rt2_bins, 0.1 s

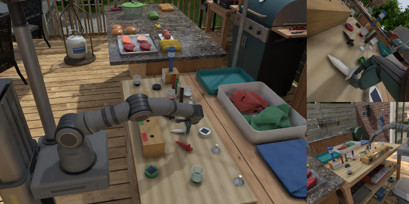R 590 203 35, -2 1 -100, 27 96 0, 7, tips 13 25 104, 13 52 106, 5 37 62. Base. Camera 225 -757 872, 16 82 -55, 98 -18 0

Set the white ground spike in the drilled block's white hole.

0 128 128 128 128 128 128 255 128 128 128 128 128 128 128 128 128 128 128 128
